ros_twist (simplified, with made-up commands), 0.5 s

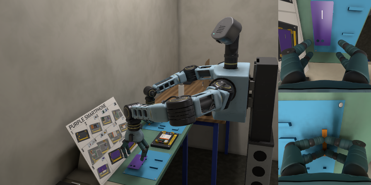R 540 -166 803, -1 0 -100, 100 -1 -1, 0, tips 19 -8 109, 19 8 109, -19 7 109, -19 -8 109. L 428 342 873, 0 0 -100, -100 -4 0, 63, tips 19 40 131, 19 -40 131, -19 -40 131, -19 40 131. Base. Camera -43 1345 1512, 38 -88 -29, -92 -39 -4

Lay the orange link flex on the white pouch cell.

right_twist: {linear: {x: -0.027, y: 0.031, z: 0.033}, angular: {x: 0.00, y: 0.00, z: 0.00}}
right_gripper: {position: 0.000}
right_thumb: {thumb_x: 0.000, thumb_y: 0.002, thumb_z: 0.000}
right_index: {index_x: 0.000, index_y: -0.002, index_z: -0.001}
right_middle: {middle_x: 0.000, middle_y: -0.002, middle_z: 0.000}
right_ring: {ring_x: 0.000, ring_y: 0.002, ring_z: -0.001}
left_twist: {linear: {x: 0.000, y: 0.000, z: 0.000}, angular: {x: 0.00, y: 0.00, z: 0.00}}
left_gripper: {position: 0.064}
left_thumb: {thumb_x: 0.000, thumb_y: 0.000, thumb_z: 0.000}
left_index: {index_x: 0.000, index_y: 0.000, index_z: 0.000}
left_middle: {middle_x: 0.000, middle_y: 0.000, middle_z: 0.000}
left_ring: {ring_x: 0.000, ring_y: 0.000, ring_z: 0.000}
cmd_vel: {linear: {x: 0.000, y: 0.000}, angular: {z: 0.000}}
